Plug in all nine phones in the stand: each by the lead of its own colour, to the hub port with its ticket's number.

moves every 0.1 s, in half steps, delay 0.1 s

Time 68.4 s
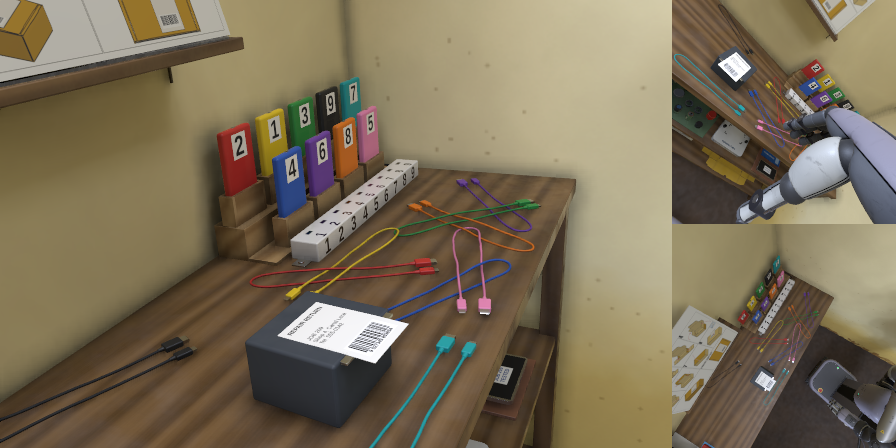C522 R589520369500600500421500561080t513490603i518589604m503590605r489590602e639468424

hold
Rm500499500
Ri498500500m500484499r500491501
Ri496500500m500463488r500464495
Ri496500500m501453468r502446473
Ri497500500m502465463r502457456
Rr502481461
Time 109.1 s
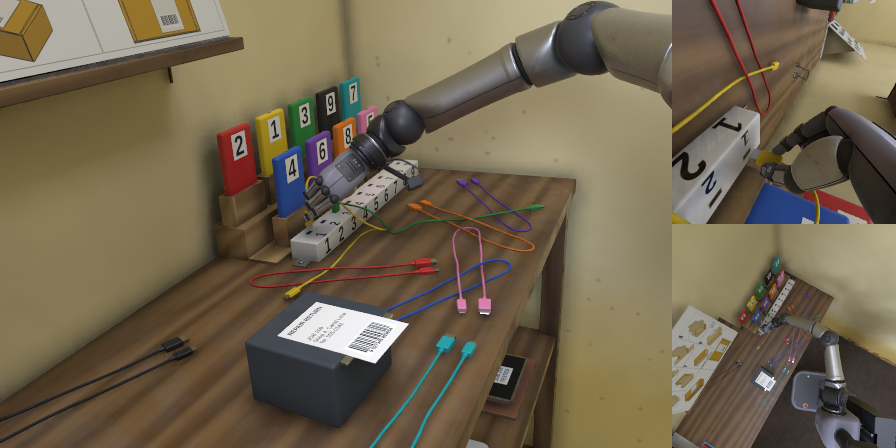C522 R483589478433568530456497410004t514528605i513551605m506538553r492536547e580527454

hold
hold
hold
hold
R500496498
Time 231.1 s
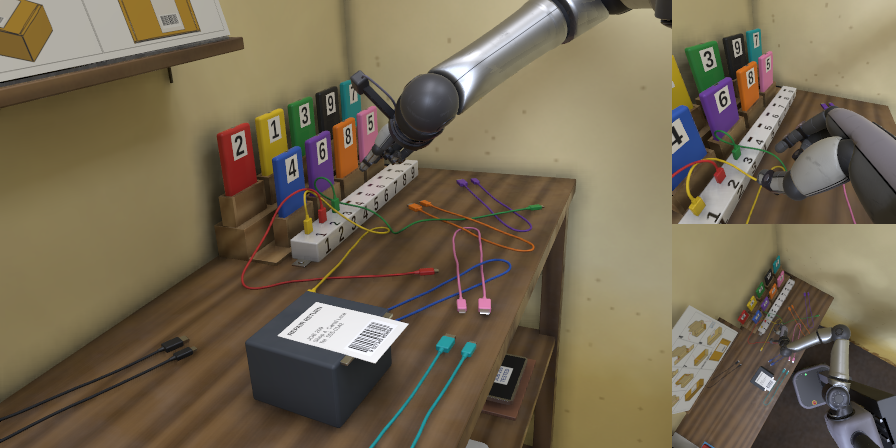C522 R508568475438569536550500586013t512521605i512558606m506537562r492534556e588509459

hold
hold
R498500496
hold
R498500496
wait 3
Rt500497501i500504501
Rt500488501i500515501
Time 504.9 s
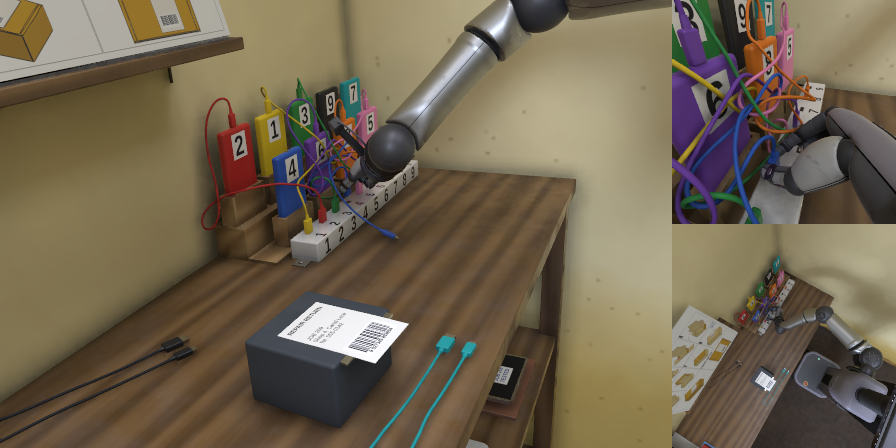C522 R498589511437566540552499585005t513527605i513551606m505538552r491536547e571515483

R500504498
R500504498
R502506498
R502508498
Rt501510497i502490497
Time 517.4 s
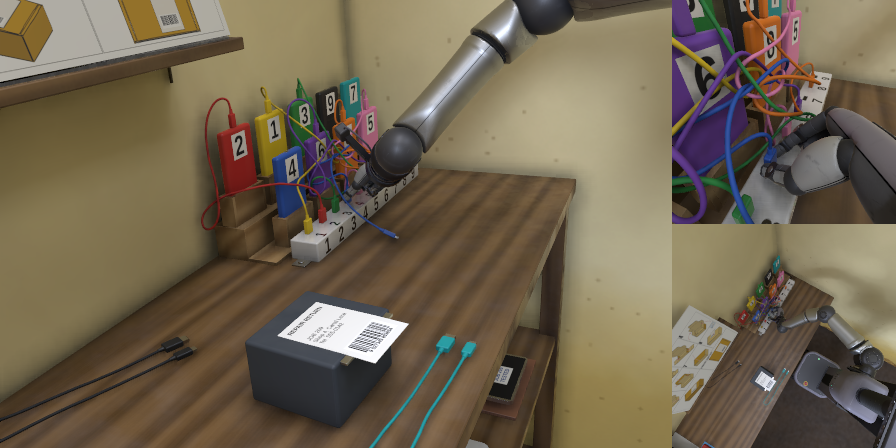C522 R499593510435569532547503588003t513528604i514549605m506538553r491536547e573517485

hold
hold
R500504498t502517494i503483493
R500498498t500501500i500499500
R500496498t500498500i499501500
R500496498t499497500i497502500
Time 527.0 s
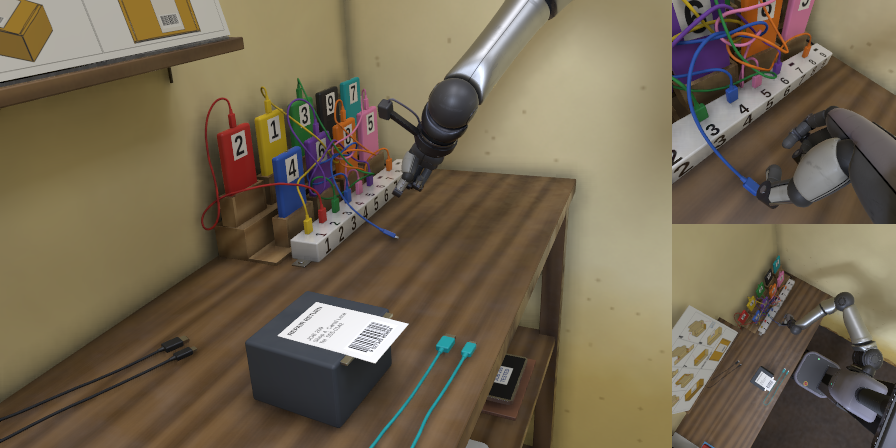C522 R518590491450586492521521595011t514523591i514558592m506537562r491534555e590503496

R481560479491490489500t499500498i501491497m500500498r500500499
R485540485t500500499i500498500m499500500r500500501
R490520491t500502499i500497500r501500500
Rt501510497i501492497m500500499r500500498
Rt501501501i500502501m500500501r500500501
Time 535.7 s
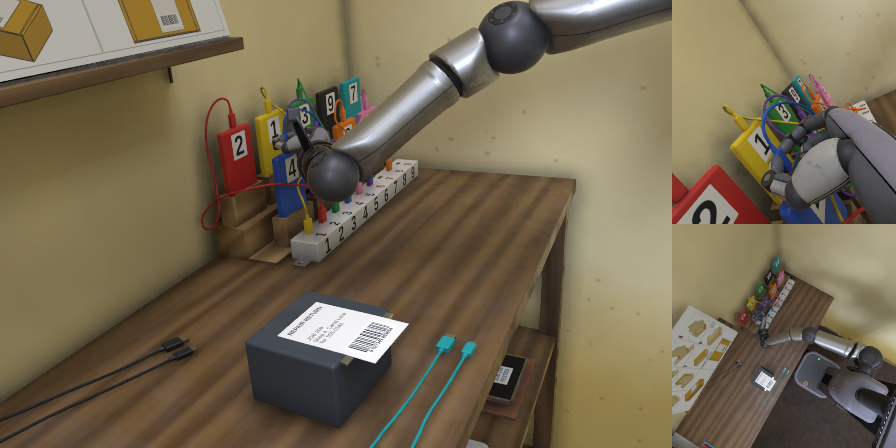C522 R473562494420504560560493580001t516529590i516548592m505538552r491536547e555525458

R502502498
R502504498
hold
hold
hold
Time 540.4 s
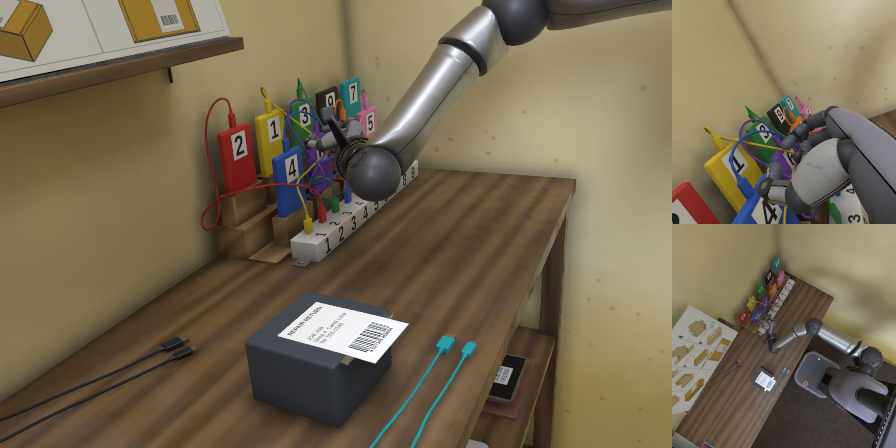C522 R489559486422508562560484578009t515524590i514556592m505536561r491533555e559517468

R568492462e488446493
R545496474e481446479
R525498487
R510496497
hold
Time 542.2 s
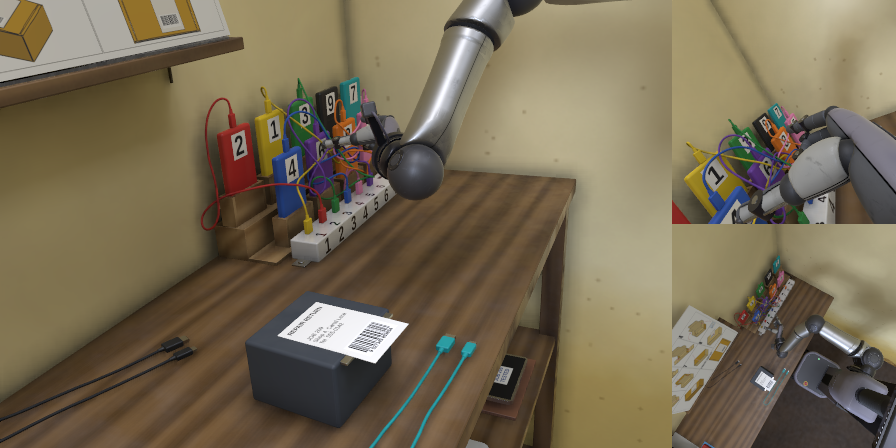C522 R500557481422508562560484578060t513489603i513589604m505537562r491533555e558508469

R480500429483476479500t500514501i500489501e480442461
R482500427481474475500t500511500i500487500e482438459
R484498429481474475500t500513500i500487500e486436461
R488500431481474473500t500512500i500488500e493450474
R492500431481474473500t500510500i500488500e499458484
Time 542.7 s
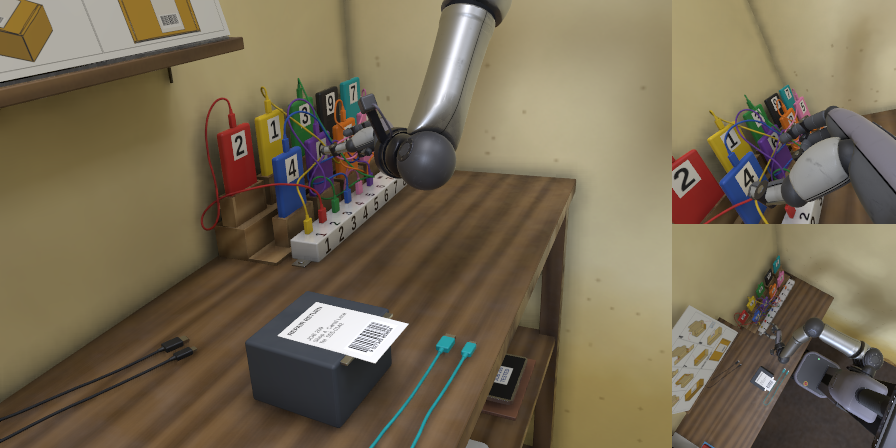C522 R496558469416524548546486587030t513510605i513570605m505537562r491533555e555499463

R494500432484474471500t500508500i500490500
R498498430486474471500t500502500i500495500
R500500428488474469500t500504500i500496500
R504498426490474469500t500508498i501491498
R506500422490476469500t500502500i500498500
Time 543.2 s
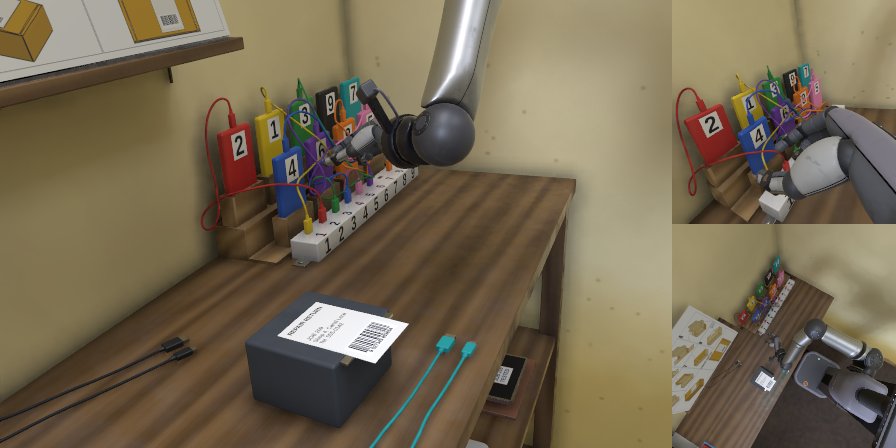C522 R495559454416546529527489596014t513520605i513557605m505537562r491533555e555491460

R510500418492476472500
R510502420493478474500
R509500442497484480500
hold
R503500488
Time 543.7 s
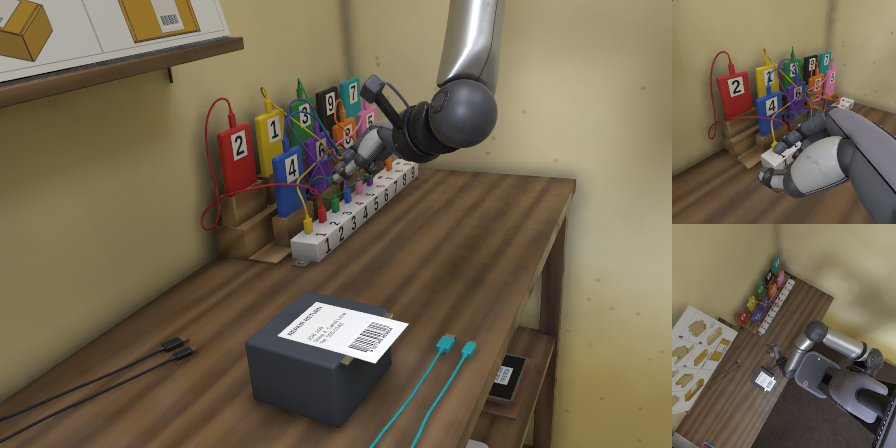C522 R497560439424563513509490599010t513523605i513555605m505537562r491533555e555487457

hold
hold
hold
B498499504
B492497516
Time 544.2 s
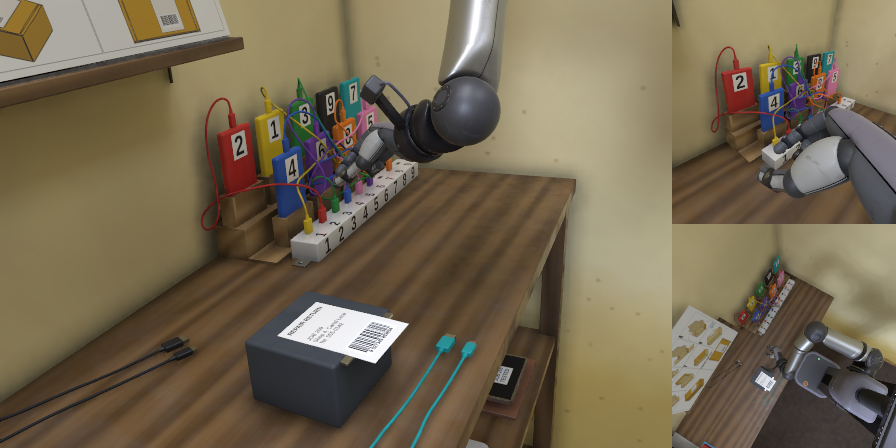C522 R497560437425565512508490599010t513523605i513555605m505537562r491533555e555487456

B484494533
B477490549
B471487561
B467486569
B466485572
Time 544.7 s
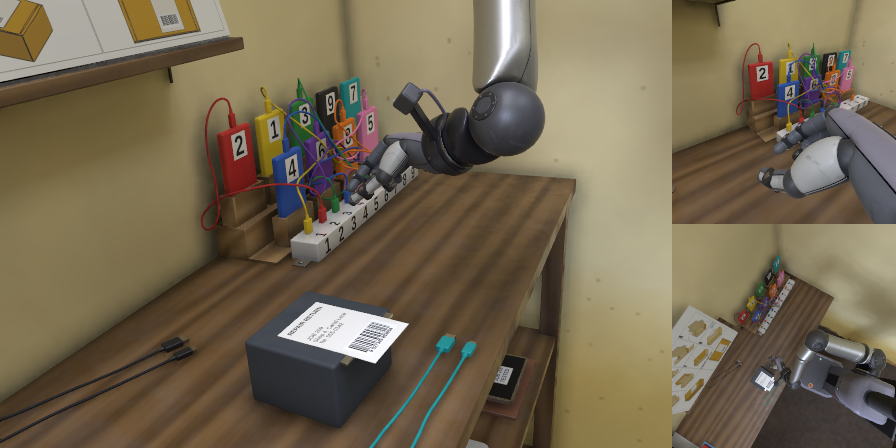C522 R502560418424565501493490599010t513523605i513555605m505537562r491533555e556487448

B467486570
B471487562
B477490549
B484493533
B492497516
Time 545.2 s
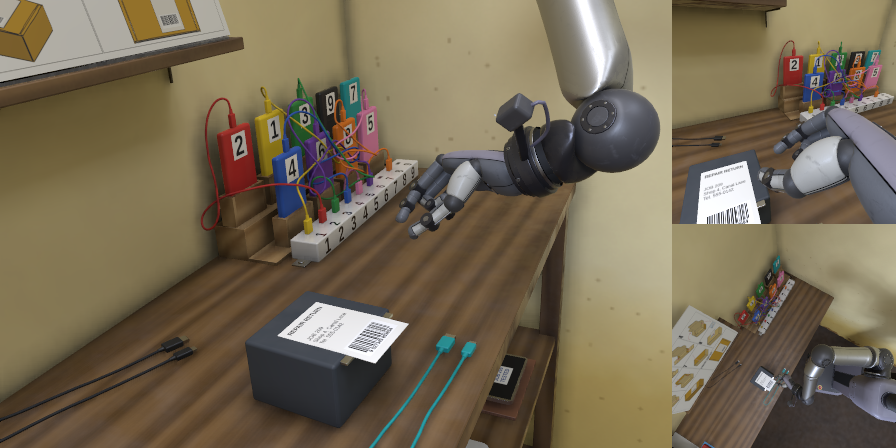C522 R515560393425564484472490595010t513523605i513555605m505537562r491533555e561487433

hold
hold
hold
hold
hold
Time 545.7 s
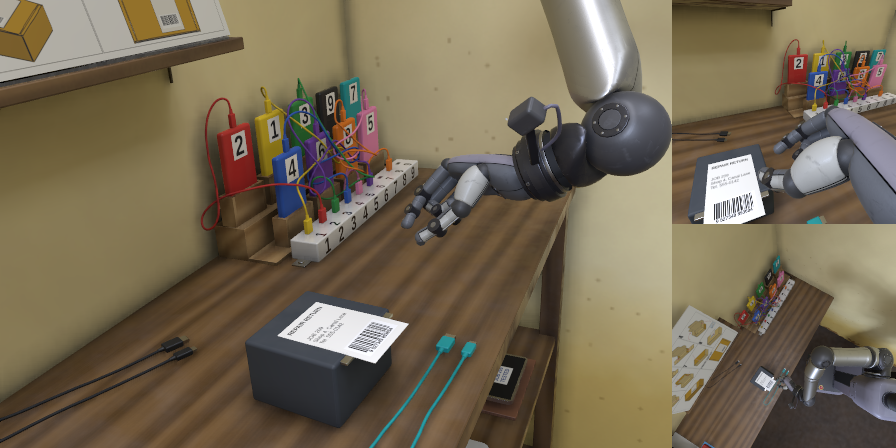C522 R516560391426565483470490595010t513523605i513555605m505537562r491533555e562487431

hold
hold
R504510504503494488500
R505522510507486474500
R507528516512480463500
R507530518512478461500
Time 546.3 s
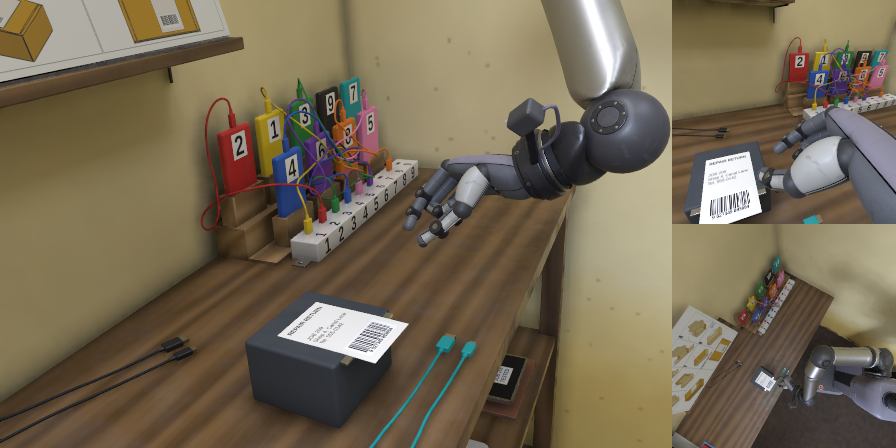C522 R516562392429569482467491594010t513523605i513555605m505537562r491533555e562487432

R507528516514478459500
R507528514514478461500
R505526512518478461500
R505524512518480461500
R505524512520480461500
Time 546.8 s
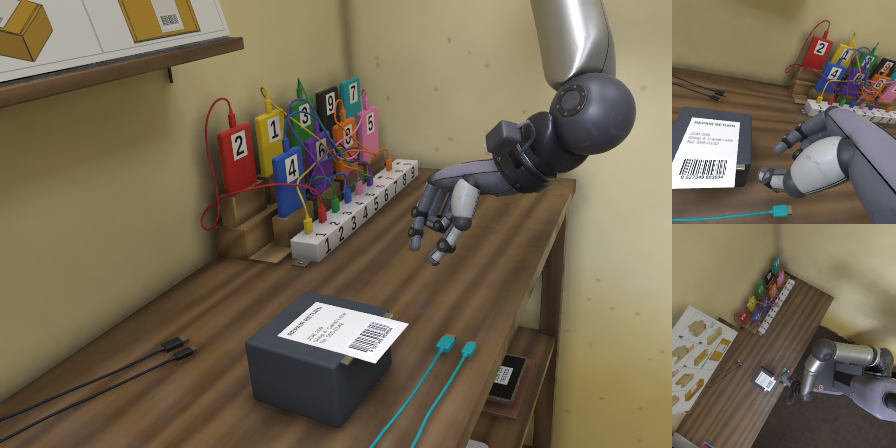C522 R518569395454587481451493587010t513523605i513555605m505537562r491533555e563485438

R505524510520480463500
R505524510522480463500
R506526508522480463500
R506526508524480465500
R504526508526480465500
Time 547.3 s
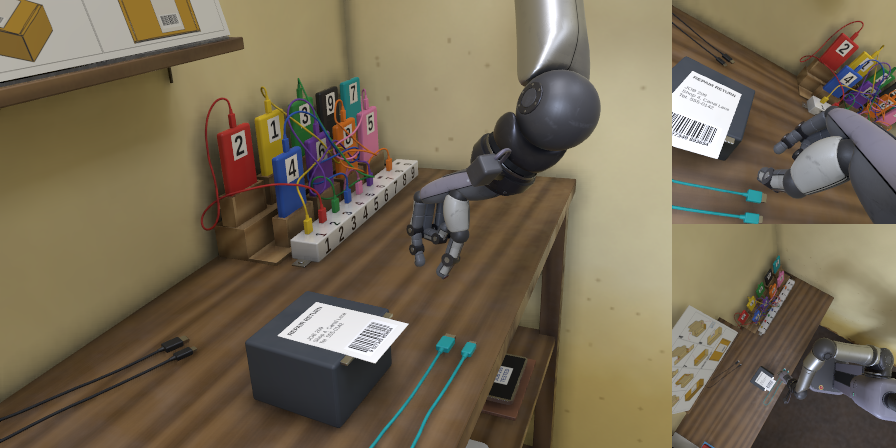C522 R520574398482598490438496578010t513523605i513555605m505537562r491533555e563485438

R506524508528480467500
R506526508528480467500
R508528506528480469500
R506528508530480470500
R506530506532480472500
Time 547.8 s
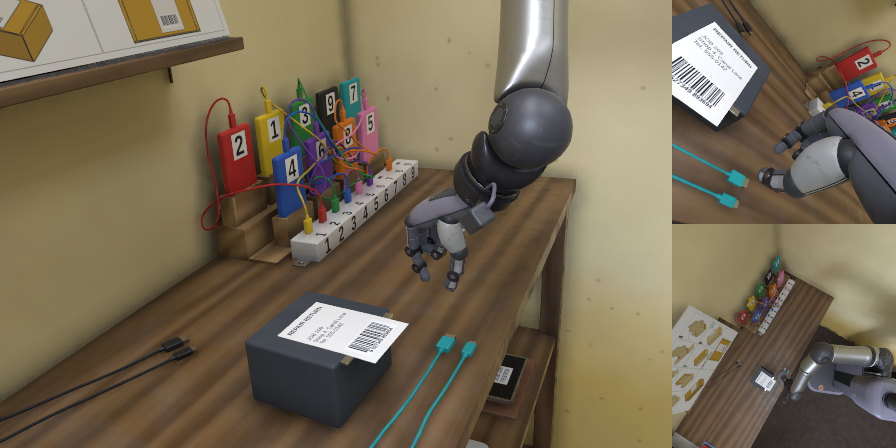C522 R521580401505600508426498568010t513523605i513555605m505537562r491533555e562489434

R506530506532480472500
R506534504533482474500
R506536502533482474500
R504544500533482476500
R502548498531482480500
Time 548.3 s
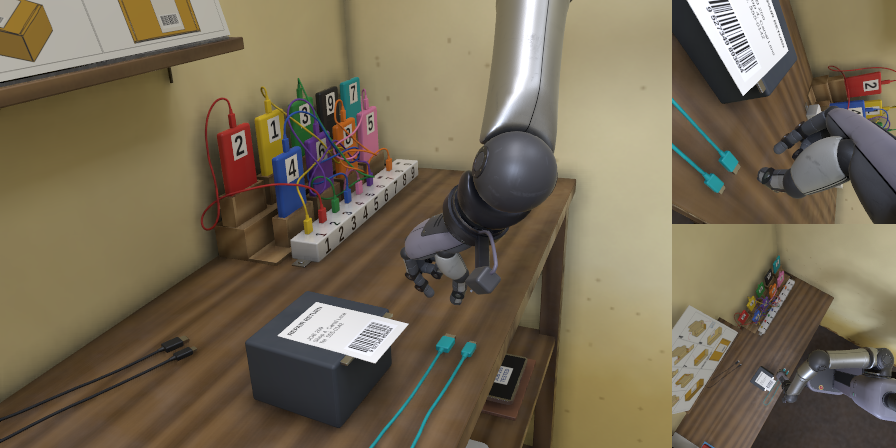C522 R523587403522592532418500557010t513523605i513555605m505537562r491533555e560496426

R502554498523488487500
R502556498
R502542500504498498500
hold
hold
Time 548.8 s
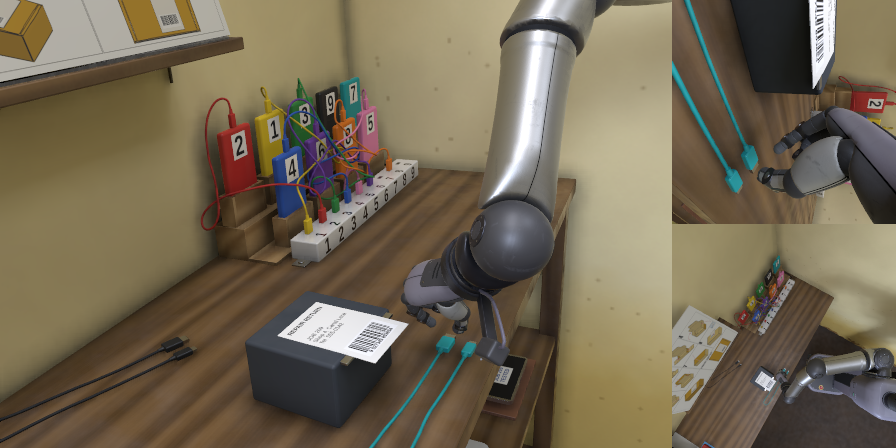C522 R523597403527584547413500550010t513523605i513555605m505537562r491533555e561507418

hold
hold
R500512498500496500500
R500524498
R502530498500496500500
R502524500
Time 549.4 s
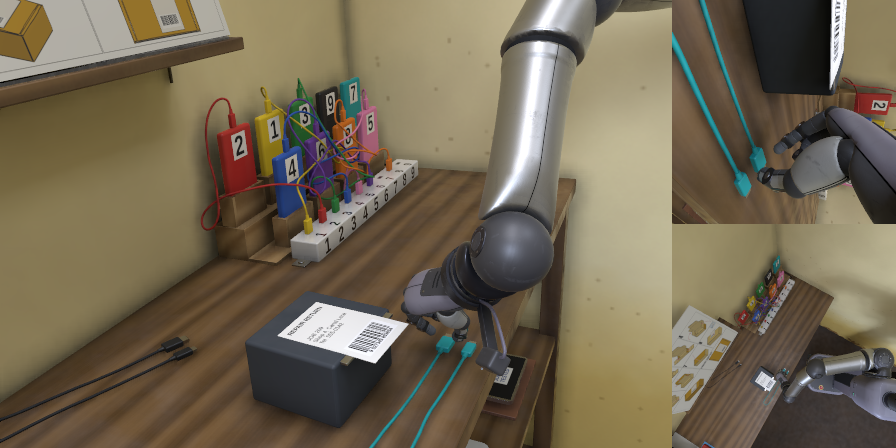C522 R523600403527584547413500549010t513523605i513555605m505537562r491533555e561509418

R502516500
R502512500
hold
hold
Rt501500500
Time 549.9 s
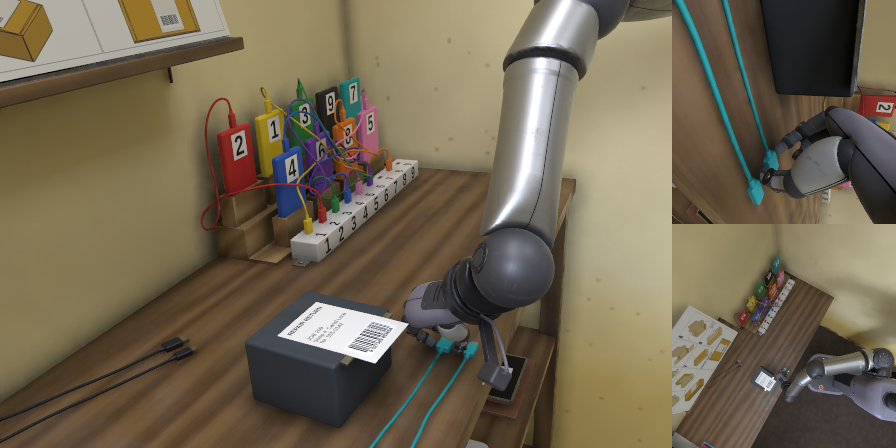C522 R523603403526584548412500548010t512523605i513555605m505537562r491533555e561512417

Rt501504500i500496500
Rt501505500i501495500
Rt501506500i501494500
Rt501506500i501493500
Rt501506500i501492500
Rt501504499i501494498
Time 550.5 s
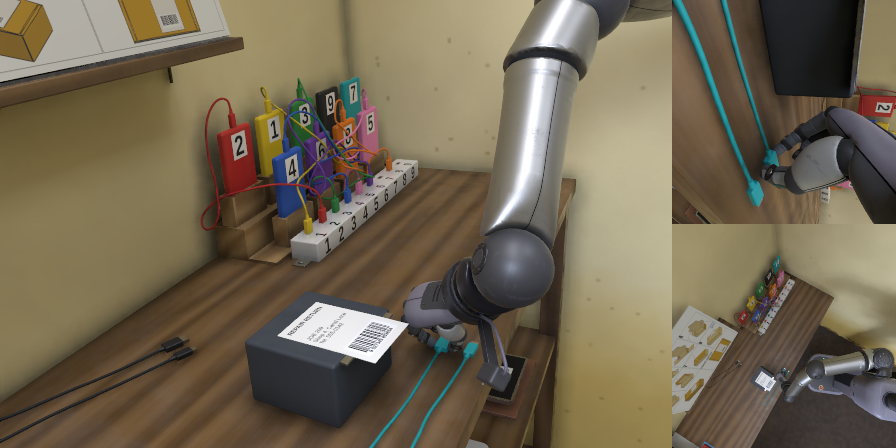C522 R523603403526584548412499548005t512527605i513553606m505537562r491533555e561512417

Rt501508497i502490496m500500499r500501499
Rt502513495i503485494m500500497r501500497
R504506500t502513495i503484494
R506500498m500500497r500500498
R506494498m500500497r500500498
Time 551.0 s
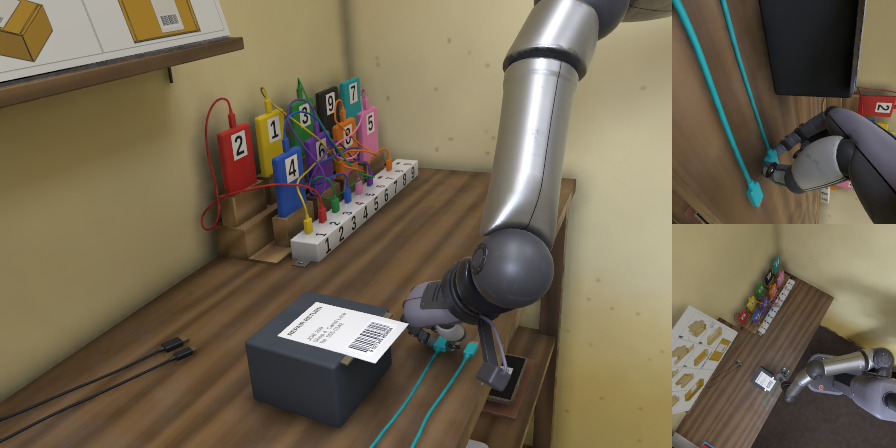C522 R523603403525584548412499548003t512529604i513553606m505537560r492534553e561512417

R504484498r500500498
R502474500
R500466500t501509498i501489497m500500497r500500498
R502462500t501506498i501493498r500500498
R502472500r500501498
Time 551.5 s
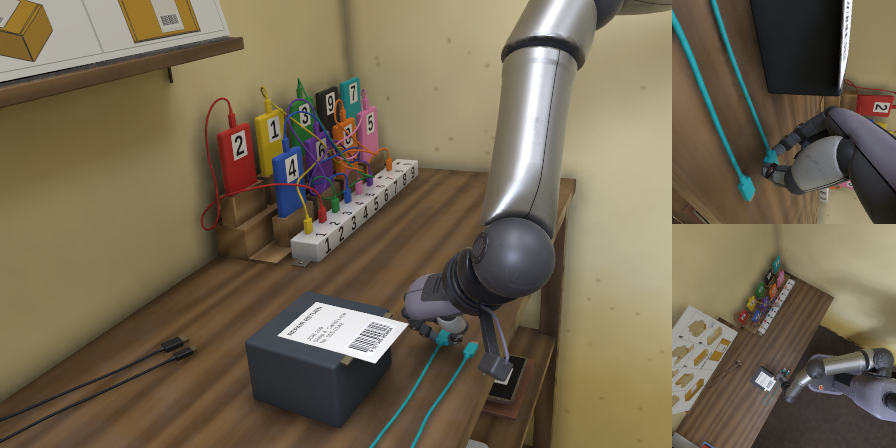C522 R523600403526584548412500548003t512528604i513552606m505537556r492534550e561509418

Rt501507498i501493498r500501499
Rr500502500
hold
hold
R515484527496504502500t501510498i501491498
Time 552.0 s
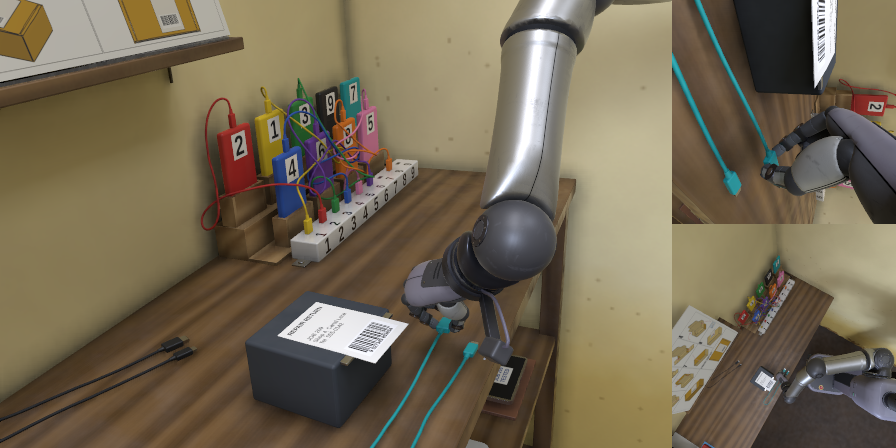C522 R523596403526584548412500548004t512527604i513551606m505537555r492535549e561506418

R531470554492508506500i501491497r500500499
R550464583485518509500i501490497m500501499
R559466597479526515500t502511497i502489497
R559472603475532517500t502513496i502488496r500500499
R552476605475534519500t502515495i502486495m500500499
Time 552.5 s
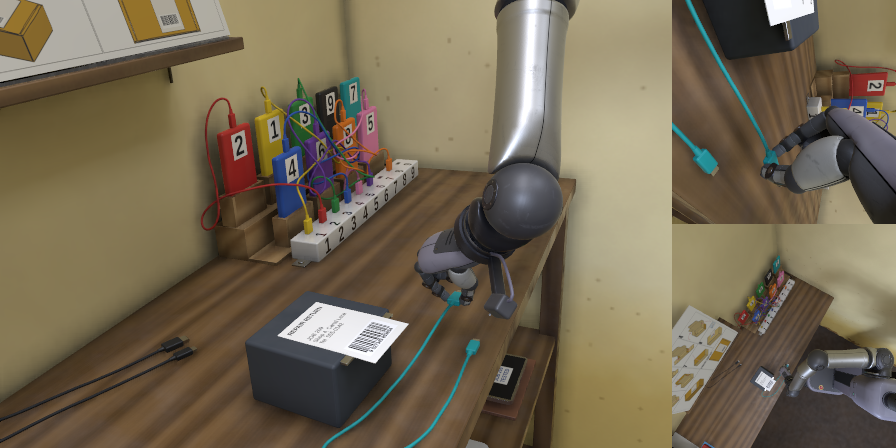C522 R529592414526588540416500555004t512528605i513552606m505538554r492536548e560497430

R543478602475536521500t502516494i502484494
R535480602477536523500t502518493i503482493
R527480598477536523500t502519492i503481492
R523480597479536525500
R519480595479536525500t502517494i503482493e553478601
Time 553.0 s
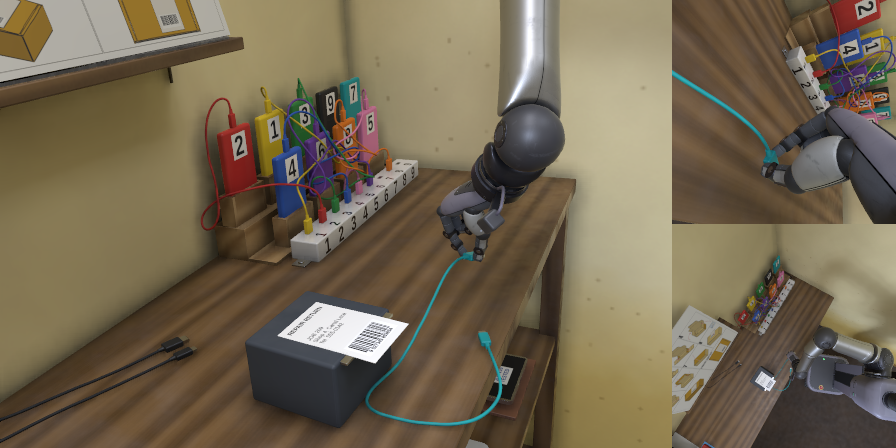C522 R537588435518597517432500574003t513528604i513551606m505538553r492536547e565486452

R517480593481534527500t502515495i503485494e559484599
R515482591483534527500t501510497i502490497r499501499
R515482589484534529500t501510497i501491497
R513482587486536529500i501491497
R511484585486536531500
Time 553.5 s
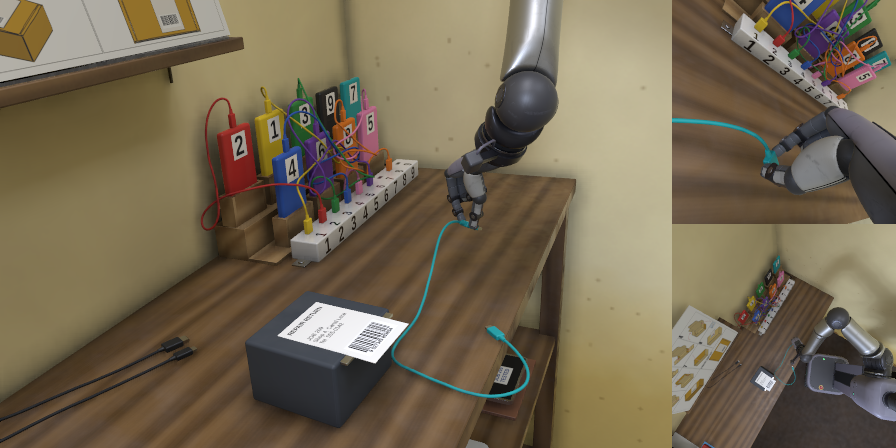C522 R540584454502600501452500588004t512528605i513551606m505538553r491537547e577482472

R509484585488534531500
R507486585490534532500
R505486584492534532500
R503488584494536534500e571522556
R501490584496536534500
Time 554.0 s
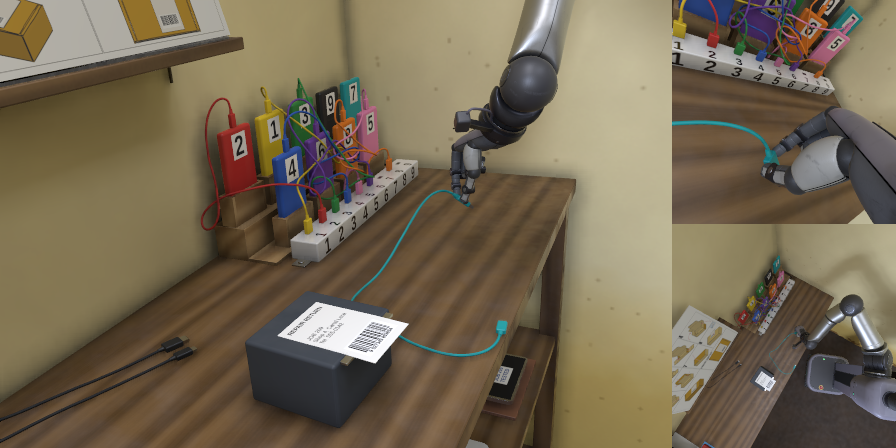C522 R541581471479598494475501597004t512528604i513552606m505538553r491537546e591483486

R499490586496536534500
R497492586498534534500
R495494586500534534500
R491496586502534534500
R489498588504536534500
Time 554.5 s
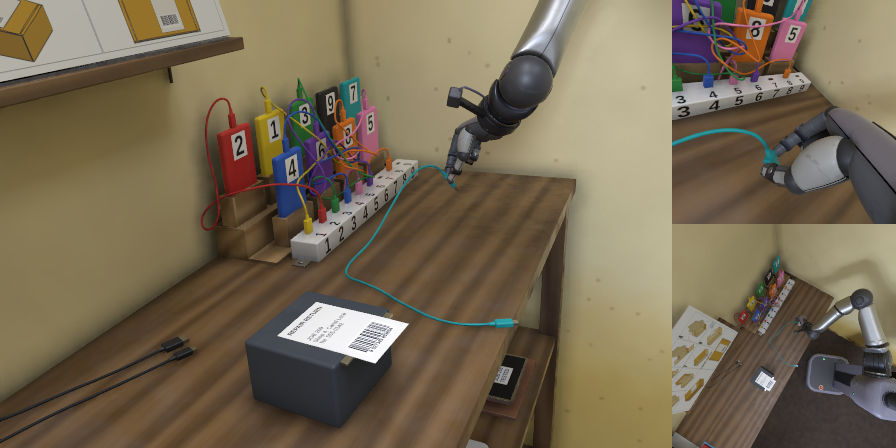C522 R539579489456590499500501600004t512528604i513552606m505538553r491537546e604489495

R485500587504536534500
R481502589506534532500
R477504589508534532500
R471506591510534533500
R467508592510534533500t501509497
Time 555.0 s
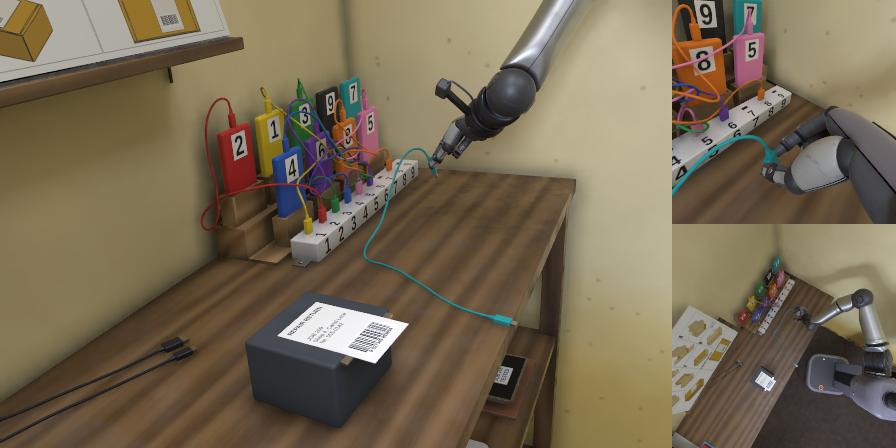C522 R536579508438577515524501597004t512528604i513552606m505538553r491537546e606494497

R463512596512534533500t501510497i502489497
R455516600514534531500t501512496i502487496
R449522599514532529500t501514495i502486495
R441528589511524521500t502516495i503484494
R440532575t502518494i503482493
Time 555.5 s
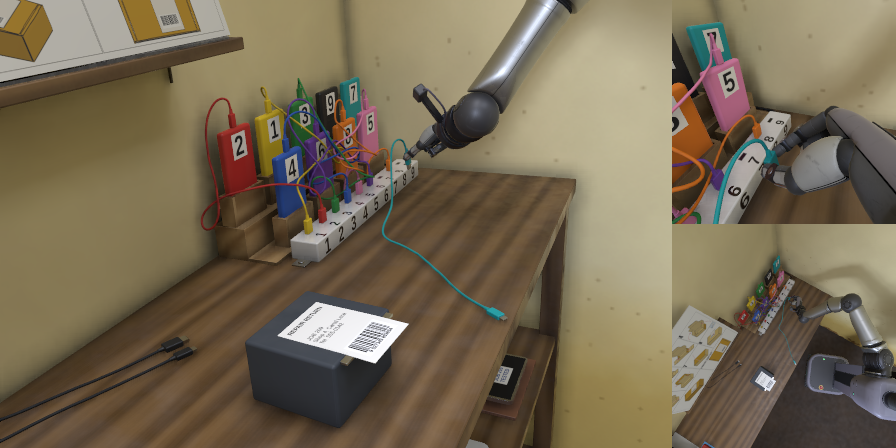C522 R527582529429559537547500588004t512528604i513551606m505538553r491537546e595501493

R445530557t503519493i503481492
R456526542
R471516524
R487508509500500500500
R496500502t503516494i503484494
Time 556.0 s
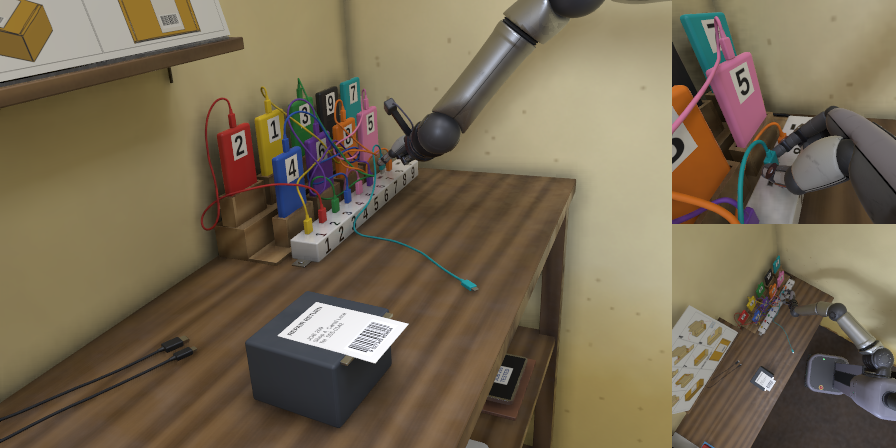C522 R516588542428555543552501586003t512528604i513551605m505538553r491537546e585512486

Rt502511497i502489497
Rt502509497i501491497
hold
R500498496500502502500
R500500494496504502500
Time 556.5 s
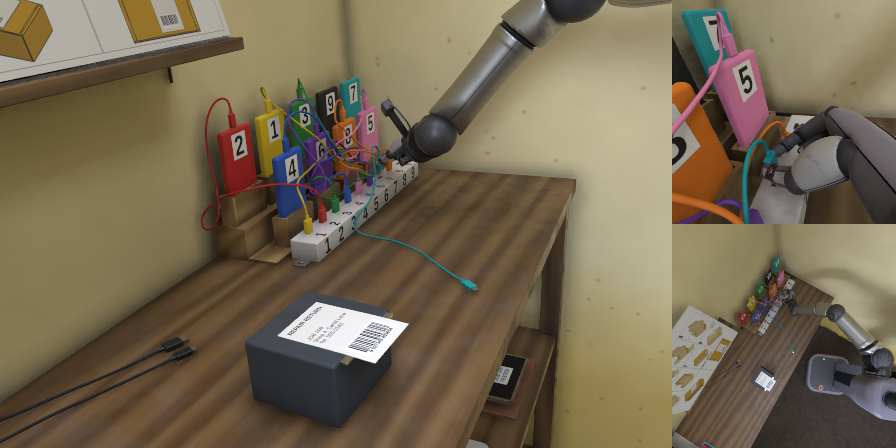C522 R516588543428555543552501585004t512528604i513551606m505538553r491537546e584513485

R500502494
R500502496496504502500
R502504496
R502504498
R502504498
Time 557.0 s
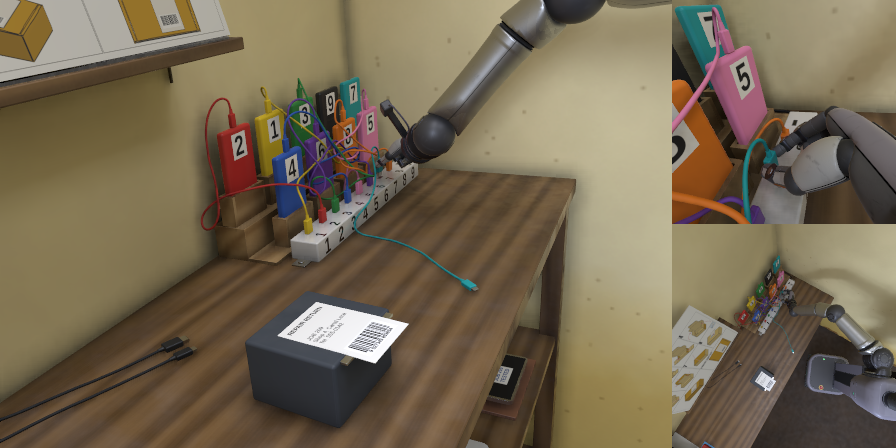C522 R516589542429555543554504584004t512527604i513551606m505538553r491537546e584513485

R500504498
R500506498
R500506498
R502506498
Rt501512497i502489497
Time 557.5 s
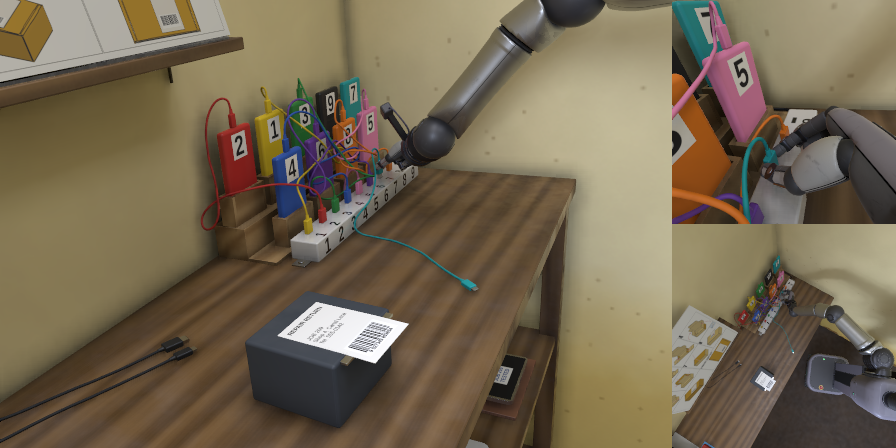C522 R516590542429555544554504584004t513528604i513551606m505538553r491537546e583515484

Rt500513496i502487496
Rt500515495i503485495
Rt500516494i503482493
Rt500517493i503480492
Rt501522491i504476489
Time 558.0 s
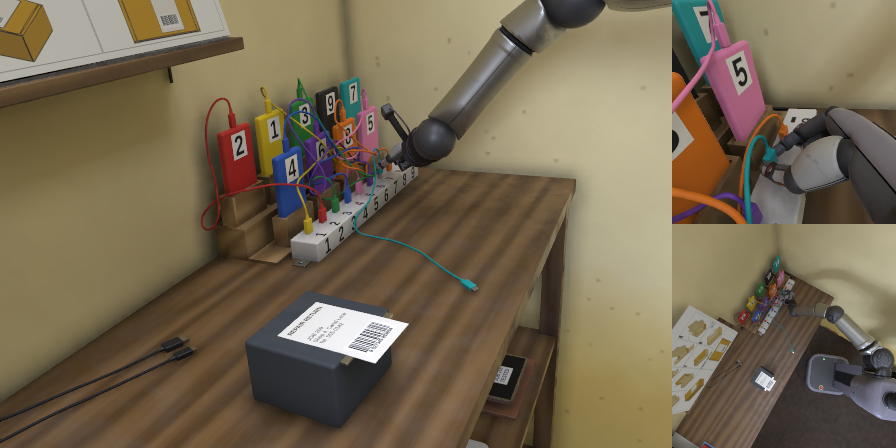C522 R516590542428555544554504584003t514529604i514552606m505538553r491537546e583515484

R498502498502498498500t502530485i506469483r500499501
R498502496504498496500t502531484i507468482
R498502496506498494500i507468482
R498504496508498494500
R498508496508498494500
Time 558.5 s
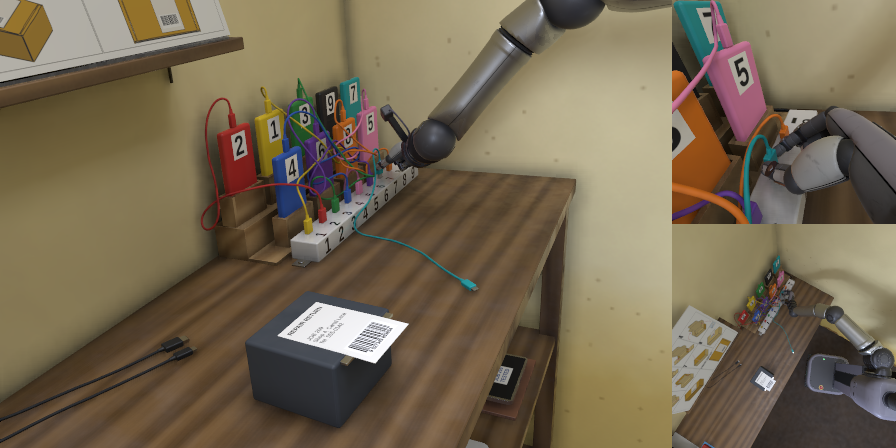C522 R516590542429555544554501584002t514529604i513551606m505538553r491536547e583515484

R498510496
R498512496504498496500
R498514498
R498514498
R498512498500500498500
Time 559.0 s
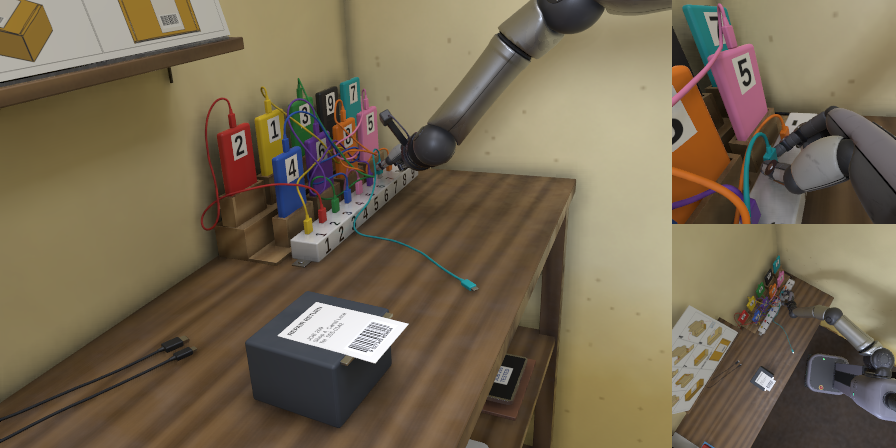C522 R516591542430554546553496585002t514530604i513551606m505538553r491536547e582517482

hold
hold
R498508498493498488500t500529486i506469483r500501499
R496504498487496475500t499526488i505471485
R496502500482494467500t499524490i505473487
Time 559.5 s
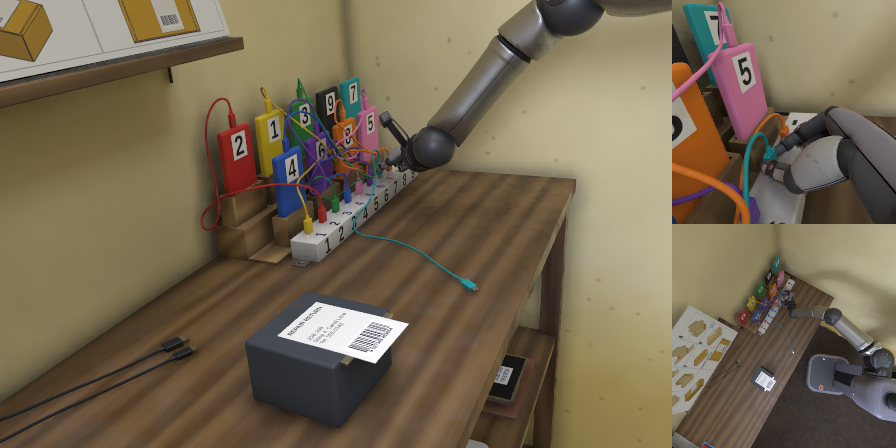C522 R516591542430555546553496585002t515530604i513551606m505538553r491536547e582517482

R496500502480494463500t498522490i504475488
R496500502478496463500t499522491i503476489
R496502500480496465500t499521491
R498502500485496475500t499520492i503477490
hold
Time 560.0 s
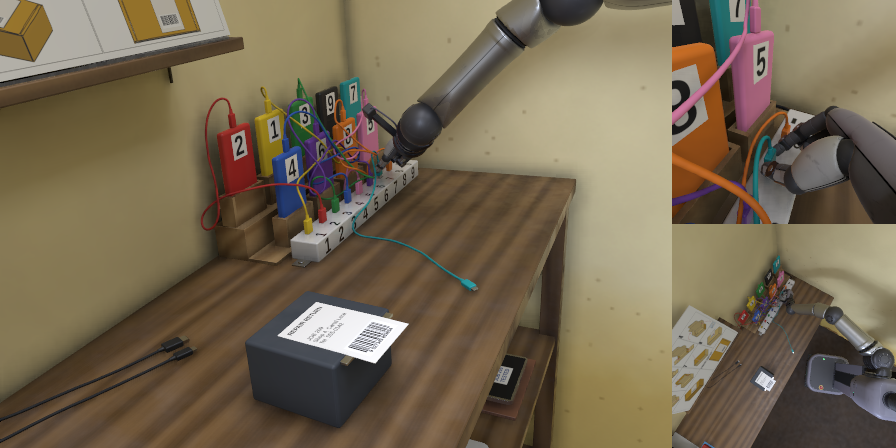C522 R515591542445575536549495587003t513529604i515551606m505538553r491537546e582514483

Ri502478490
hold
R500506498498500498500
Rt500520493i503479491
hold
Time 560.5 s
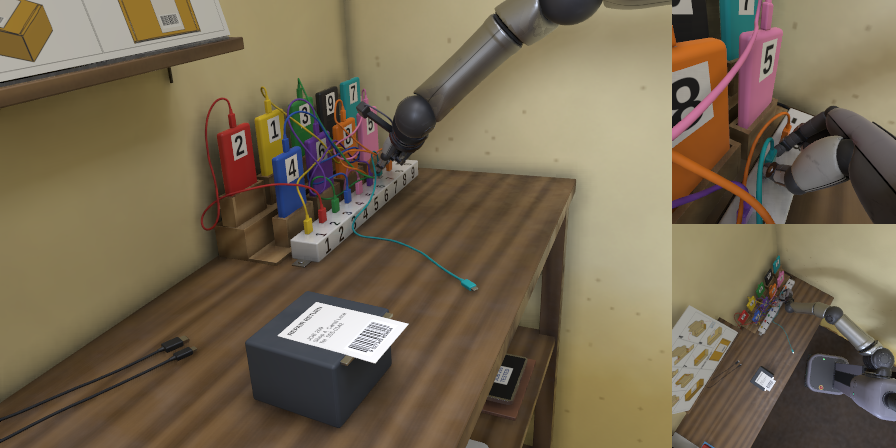C522 R515591542448579533547495588003t512529604i513551605m505538553r491537546e581514483

hold
hold
R502504498
R502506498500500500500t502528486i502472485r500500501
R502508498500502502500t503532483i503469482
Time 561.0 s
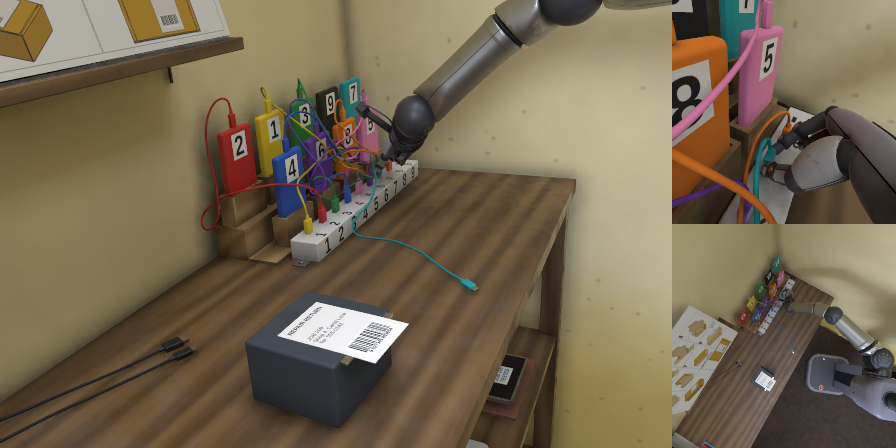C522 R515591542449580532548495588003t513528605i516551606m505538553r491537546e581514482

R504510498498502502500i504468482
R504514498498502504500
R504516498496502506500
R504518500494502508500
R504518500493502510500
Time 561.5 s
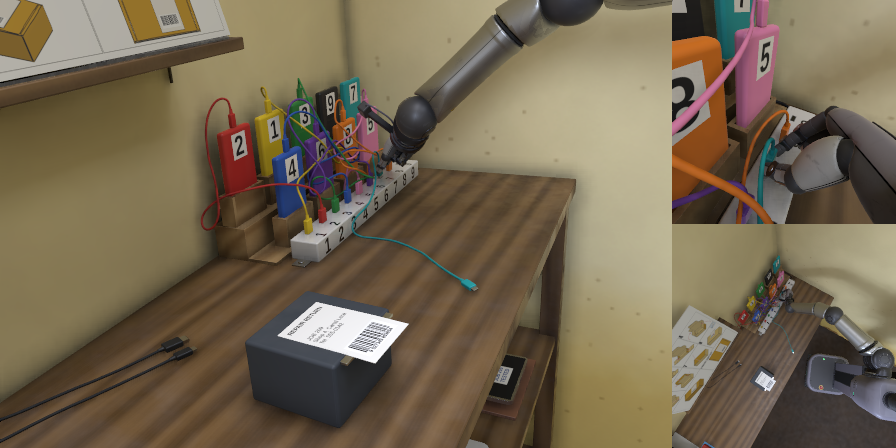C522 R515591542447578533549497587002t513529604i514551605m505538553r491537547e582514483

R504518498500500508500
R500514496506500500500
R496508494513500489500
R492508494509500480500
R492508498503500480500
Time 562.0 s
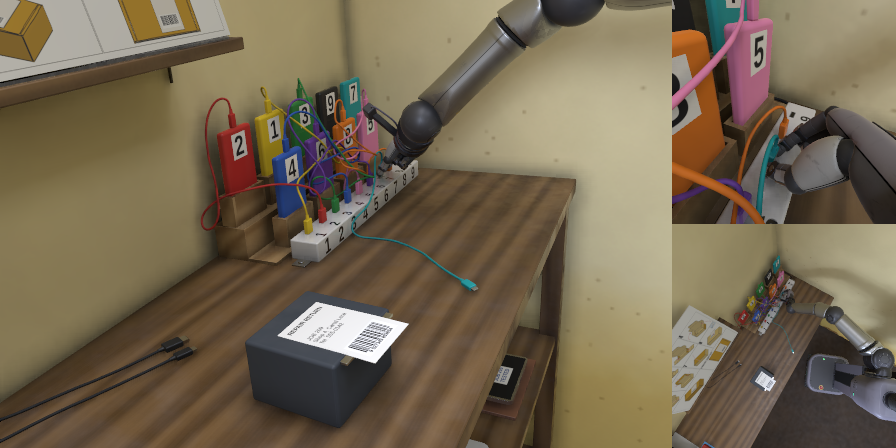C522 R516593542445576534550498587002t512529604i513551605m505538553r491537547e582515483

R496508500495500490500
R500508502492500502500
R502510502492500508500
R502510500
hold
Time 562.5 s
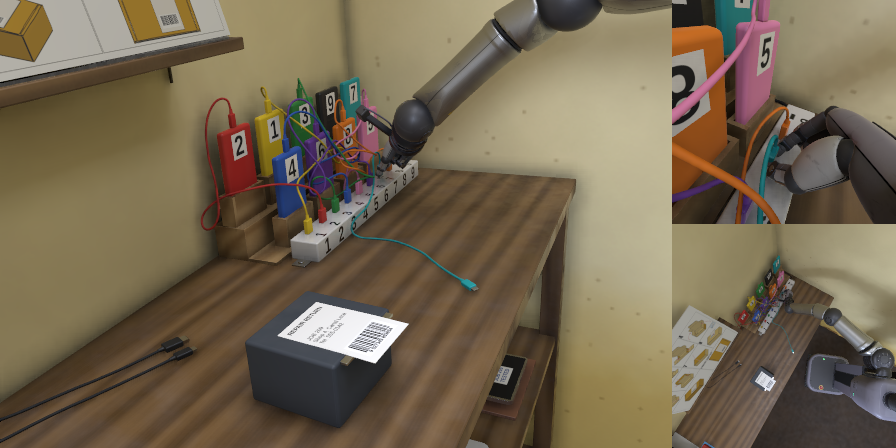C522 R515593542449579533550496587002t512529604i513551605m505538553r491537547e581516482

hold
hold
R500508500496500500500
R498508500
R498510500494502498500
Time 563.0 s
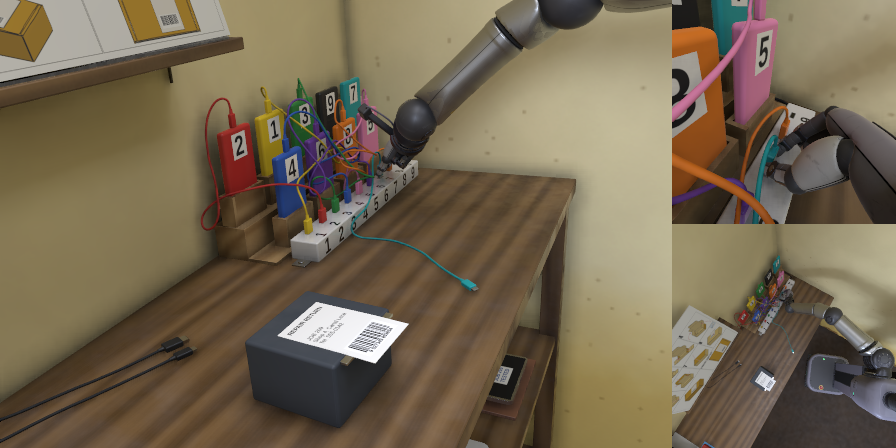C522 R516593542447579532550497587002t512529604i513551605m505538553r491537547e581515482

R496510500492502498500
R498512502490502497500
hold
R500516500496500502500
R500518498500500502500
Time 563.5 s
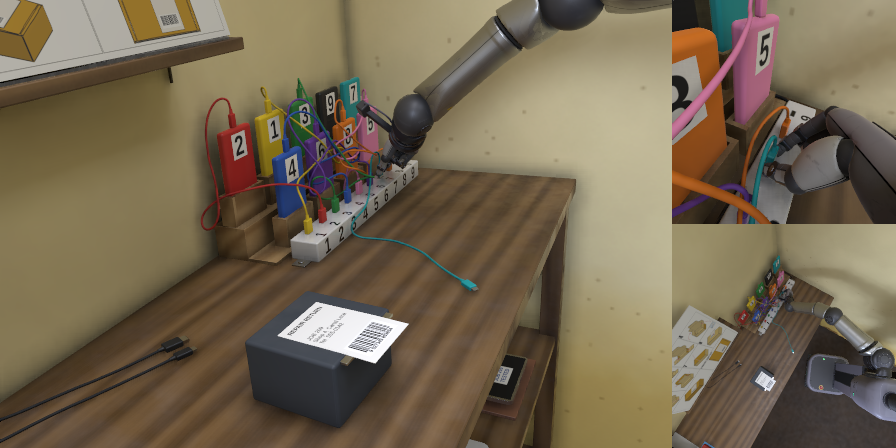C522 R515593542448580529551501586002t512529604i513551605m505538553r491537547e581516482

R498518498504500498500
R496512498508500492500
R498508496t505531484
R500508496504500498500
R500508498500500502500
